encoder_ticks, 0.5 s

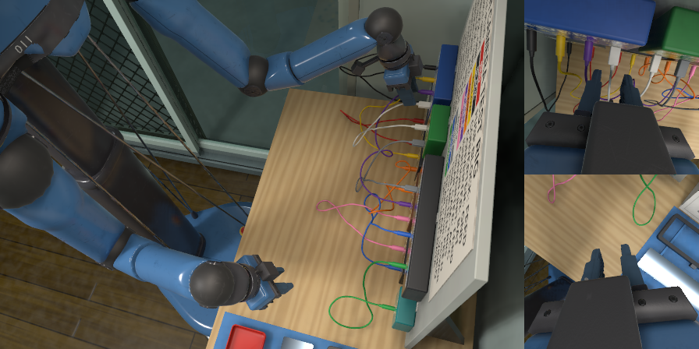R joints 9 -8 130 24 -104 -45, 428 -184 244, 34 34 -88, 72 -70 0, 28. L joints 13 23 97 5 -100 -12, 617 325 263, 36 0 -93, 0 -100 0, 30. Torso joints 801. Base. Camera 599 -381 1156, -27 41 -87, 95 28 -16
2155,1960,3529,2320,869,1531,28,2201,2310,3151,2103,916,1916,30,801,0,0,2048

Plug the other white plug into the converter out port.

2155,1960,3528,2320,869,1531,28,2255,2113,3392,2139,921,1872,30,801,0,0,2048
